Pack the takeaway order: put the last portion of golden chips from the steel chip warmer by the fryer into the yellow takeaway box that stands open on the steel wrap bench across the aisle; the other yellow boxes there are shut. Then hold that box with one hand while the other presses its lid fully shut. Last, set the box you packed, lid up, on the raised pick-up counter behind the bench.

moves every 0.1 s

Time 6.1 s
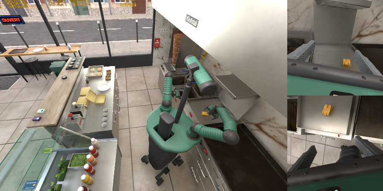C544 R683767455513590541549530418110e654695352 L650778546600507496495514401110e575696537

R499499499 L499499499
L503501497500500501500
L509506494500500504500
L520513488499499508500
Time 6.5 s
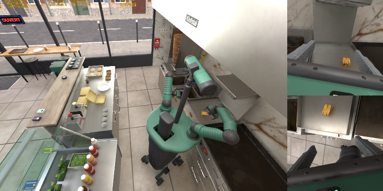C544 R683767455513590541549530418110e654695352 L653781544599511496495513401110e577696536

L532521482498498512491
L540526478498498515500
L542529476498498517491
L543530475498498518500
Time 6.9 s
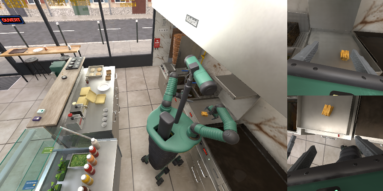C544 R683767455513590541549530418110e654695352 L670792536595531498495509401092e588695532

L543531475498498518500
L542530476499497518500
L541530476499497518500
L542530475498497518500
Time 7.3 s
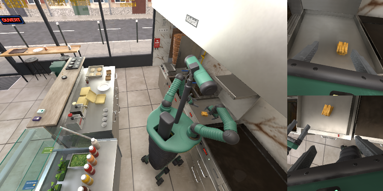C544 R683767455513590541549530418110e654695352 L688806526585553499496505400092e603695525

L542529475498498518497
L540528476498498518500e537510472
L538527477498498517497e539512467
L531521481499498514500e533512469
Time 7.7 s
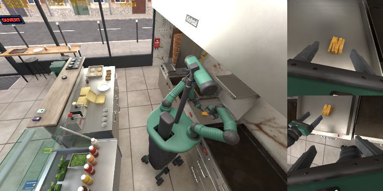C544 R683767455513590541549530418110e654695352 L706818516569572498497500400089e618700515

L522513487500498510500e523510478
L511506494500498505500e513507487
L503501499500499502500
hold
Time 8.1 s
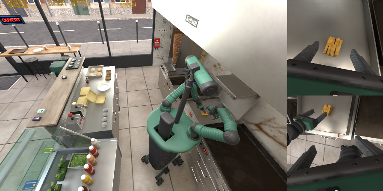C544 R683767455513590541549530418110e654695352 L710821514564577499499500400089e624703509

hold
hold
L499499500
hold
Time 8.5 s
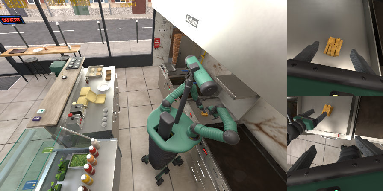C544 R683767455513590541549530418110e654695352 L710821514564577499499500400089e624703509

L498498500
hold
hold
L499499500
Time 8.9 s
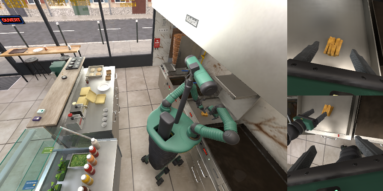C544 R683767455513590541549530418110e654695352 L710821514564577499499500400089e624703509

L504505500500501500500
L509512500500502500500e512514500
L515521500500503500500e516524503
L519527500500503499495e517531508
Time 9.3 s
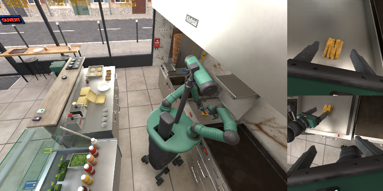C544 R683767455513590541549530418110e654695352 L715828514564577497496500400089e628708509

L517527500500503499500e515531509
L512524500
L507522500500501499496
L504520499
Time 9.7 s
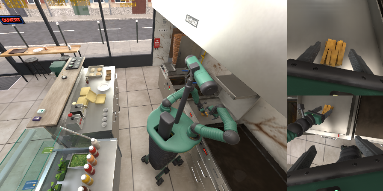C544 R683767455513590541549530418110e654695352 L721839514564577495493500400080e634720512

L502515500500500500495
L501510500
L500504501
hold
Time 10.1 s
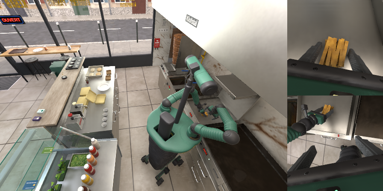C544 R683767455513590541549530418110e654695352 L722843514564577495493500400075e636725512

L499498500
L498498500500500499495
hold
L499498500500500500495
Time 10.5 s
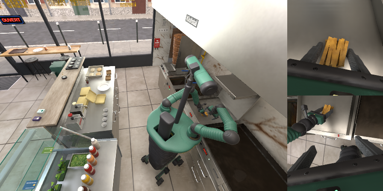C544 R683767455513590541549530418110e654695352 L722843514564576495493500400065e636725512

hold
L499499500500500500495
hold
L498498500500500500495
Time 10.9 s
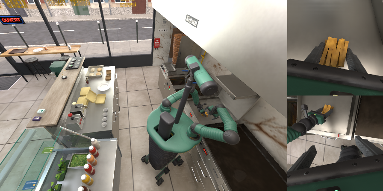C544 R683767455513590541549530418110e654695352 L722843514564577495493500400056e636725512

hold
L499498500500500500495
hold
hold
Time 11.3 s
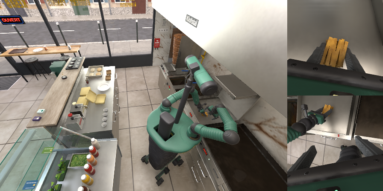C544 R683767455513590541549530418110e654695352 L722843514564577496493500400053e636725512

L498498500500500499495
hold
L499499500500500500505
L499499500
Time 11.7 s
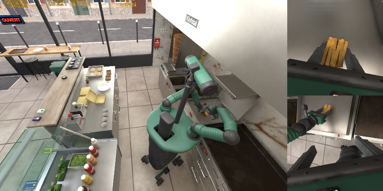C544 R683767455513590541549530418110e654695352 L722843514564577496493500400052e636725511

hold
L498495500
L498490500
L498480500
